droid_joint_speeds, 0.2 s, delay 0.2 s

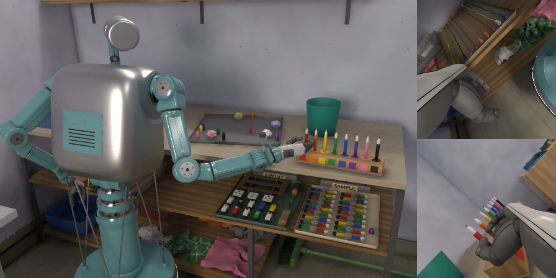R joints -9 14 56 98 63 3 54, 336 -710 854, 96 -25 10, -26 -96 8, 6, tips 18 32 106, 18 62 108, 6 44 74. L joints -44 24 -2 104 5 -23 20, 111 323 479, -26 0 -97, -97 0 26, 46, tips 15 -16 124, 21 -77 125, 4 -77 125. Torso joints 185. Base. Camera -1123 -945 1456, 84 38 -38, 40 -92 -4

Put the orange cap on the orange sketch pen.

[0.62, -0.06, 0.59, 0.53, -0.66, -1.09, 0.33, 0.94, 0.000, 0.000, 0.000, 0.000, 0.000, 0.000, 0.000, 0.000, 0.000, 0.00, 0.00, 0.00, 0.00, 0.00, 0.00, 0.00, 0.52, 0.000, 0.000, 0.000, 0.000, 0.000, 0.000, 0.000, 0.000, 0.000, 0.000, 0.000, 0.000, 0.00]
